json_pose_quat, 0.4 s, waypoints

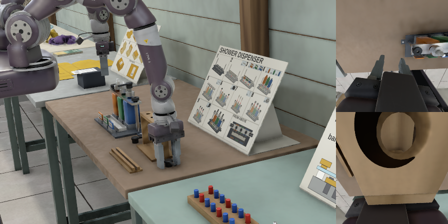R 385 -371 13, 0 0 -100, 100 10 0, 43. L 403 297 171, 0 1 -100, -26 -97 -1, 42. Base. Camera -170 -1814 615, 35 89 -28, 92 -38 -7
{"right": {"position": [0.385, -0.371, 0.013], "rotation": [0.002, 0.671, 0.741, -0.001], "gripper": 0.043}, "left": {"position": [0.403, 0.297, 0.171], "rotation": [0.003, -0.992, 0.129, 0.001], "gripper": 0.042}, "base": [0.000, 0.000, 0.000]}

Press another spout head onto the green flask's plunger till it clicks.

{"right": {"position": [0.386, -0.372, 0.013], "rotation": [0.001, 0.671, 0.741, -0.001], "gripper": 0.000}, "left": {"position": [0.403, 0.298, 0.171]}}
